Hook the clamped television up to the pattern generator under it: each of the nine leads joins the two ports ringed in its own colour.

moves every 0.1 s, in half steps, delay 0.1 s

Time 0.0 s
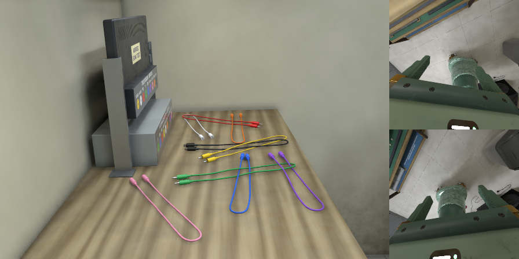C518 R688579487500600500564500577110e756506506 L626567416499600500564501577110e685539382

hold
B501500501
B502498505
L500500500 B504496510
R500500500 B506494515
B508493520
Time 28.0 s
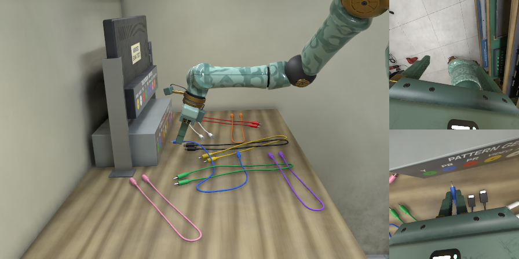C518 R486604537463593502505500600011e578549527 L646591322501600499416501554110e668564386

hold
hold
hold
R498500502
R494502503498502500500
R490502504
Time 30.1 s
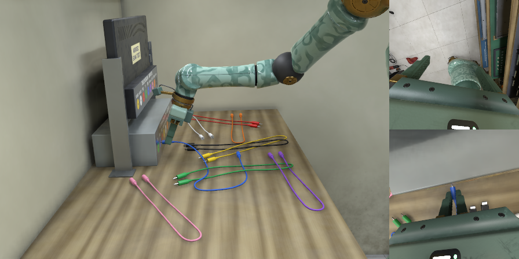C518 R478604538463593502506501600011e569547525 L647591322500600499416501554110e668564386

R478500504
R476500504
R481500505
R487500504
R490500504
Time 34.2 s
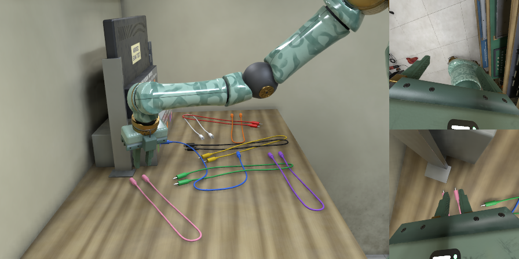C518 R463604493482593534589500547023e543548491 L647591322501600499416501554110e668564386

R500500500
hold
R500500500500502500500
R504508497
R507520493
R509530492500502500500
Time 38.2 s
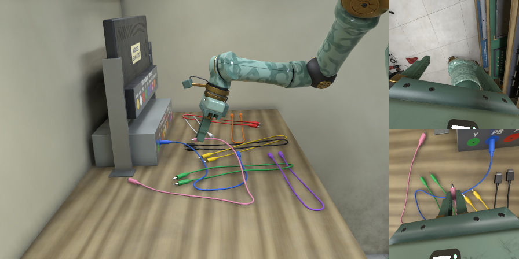C518 R503594512463593496490501600011e593552529 L647591322501600499416501554110e668564386

B486489490
R501500504 B479483485
B473479481
B469477478
B466475476
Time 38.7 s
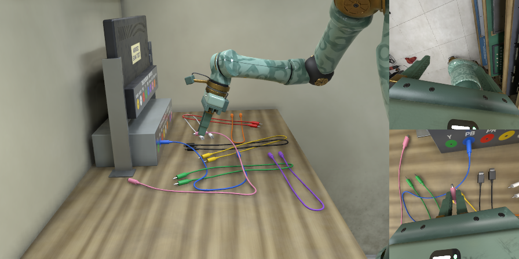C518 R504594528463593497495501600011e596552542 L640591333501600499418501557110e664564396

B465474476
B466475477
B469478479
B474481481
B481485486
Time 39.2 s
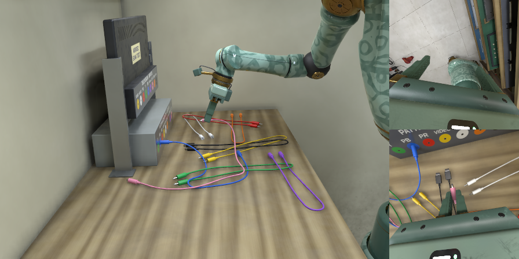C518 R511594565463593500504501600011e604552572 L629591358501600499424501565110e658564420

B488490491
hold
hold
hold
hold
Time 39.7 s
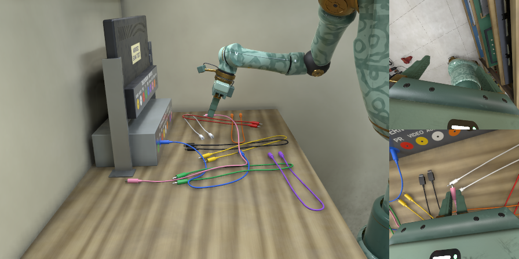C518 R513594574463593501506501600011e605552577 L626591364500600499425501566110e657564424

hold
B499499500
B494495502
B486489505
B479483507
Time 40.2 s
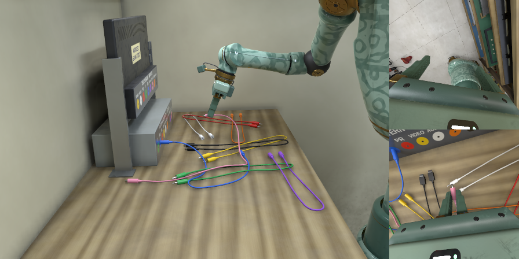C518 R513594574463593502506501600011e605552578 L626591365500600500425501566110e657564425

B476480507
B478481507
B484487505
hold
hold
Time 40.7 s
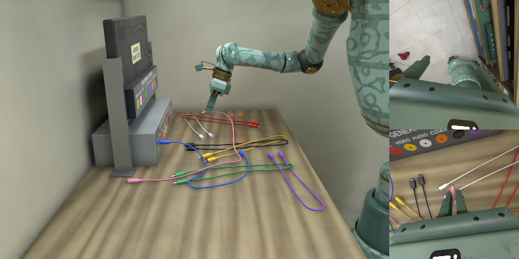C518 R511594585463593500503501600011e603552590 L630590379500600499423501564110e659564439

hold
hold
hold
hold
hold
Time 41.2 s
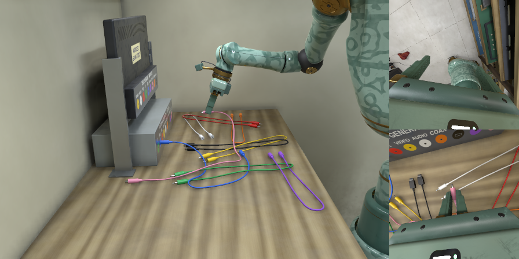C518 R512594585463593500503501600011e604552590 L630591379500600499424501564110e659564439

hold
hold
R499500504
R487500520
R474500541500502500500
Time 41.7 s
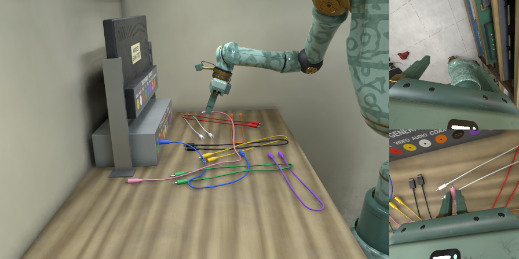C518 R512594585463593501503501600011e603552590 L630591378500600499423501564110e659564439

R464506567
R460514588502504502500
R458522598
R454526599502504502500
R447528586
